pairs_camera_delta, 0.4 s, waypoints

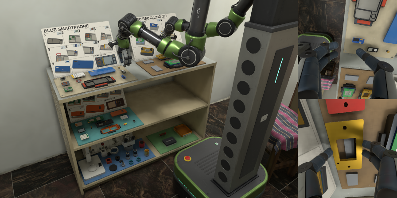R 116 -313 1619, 1 86 51, 48 45 -76, 61, tips 0 -40 145, 12 39 147, -12 38 146. L -136 -204 1272, 1 86 51, -52 -43 73, 39, tips 0 28 145, 12 -28 147, -12 -28 146. Base. Camera 1365, 0 -86 -52

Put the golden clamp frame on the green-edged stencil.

R: position x=+23 y=-8 z=-58 rotation rx=-0.1 ry=+0.0 rz=+0.0 grip=-15 thumb thumb_x=+0 thumb_y=+11 thumb_z=-1 index index_x=+0 index_y=-9 index_z=-1 middle middle_x=+0 middle_y=-10 middle_z=-1 | L: position x=+0 y=+0 z=+0 thumb thumb_x=+0 thumb_y=+0 thumb_z=+0 index index_x=+0 index_y=+0 index_z=+0 middle middle_x=+0 middle_y=+0 middle_z=+0
